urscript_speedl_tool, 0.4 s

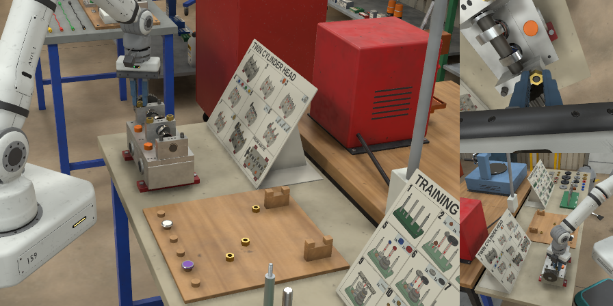R -230 723 1707, 0 100 0, -100 0 5, 17. Base. Camera 871, 1 46 89, 100 -2 0

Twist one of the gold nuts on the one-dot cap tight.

speedl(in_tool([0.000, 0.000, 0.000, 0.00, 0.00, 0.00]), a=5)
rq_move(182)
set_base([0.000, 0.000, 0.000])
